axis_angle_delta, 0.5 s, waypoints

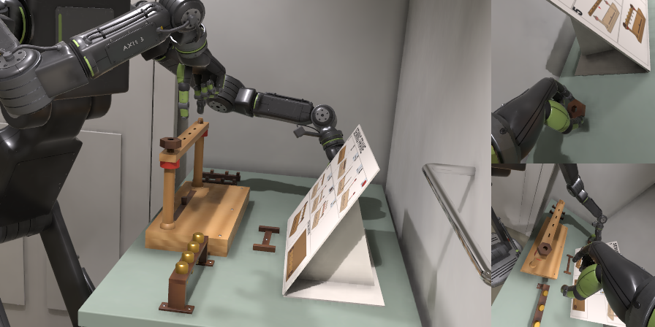R 432 -8 321, -1 0 -100, -28 96 0, 37, tips 15 11 124, 15 82 125, 6 44 74, -10 40 66, -22 39 60. L 511 511 41, 0 0 -100, -95 32 0, 21, tips 15 -22 124, 15 -71 125, 6 -44 64, -9 -41 57, -21 -40 52. Base. Camera 1242 -960 547, -56 79 -25, 80 59 7

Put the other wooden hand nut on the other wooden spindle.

right position: 0.0 0.0 0.0; gripper: 3.7; thumb: 0.0 0.0 0.0; index: 0.0 0.0 0.0; middle: 0.0 0.0 0.0; ring: 0.0 0.0 -0.1; little: 0.0 0.0 0.0
left position: 0.1 -2.2 10.7; rotation: -0.92 0.39 0.01 1.3; gripper: 0.6; thumb: 0.1 -1.7 -0.3; index: 0.2 1.7 -0.4; middle: 0.0 -0.1 -0.2; ring: -0.1 -0.2 -0.1; little: 0.0 -0.1 -0.1
base: 0.0 0.0 0.0
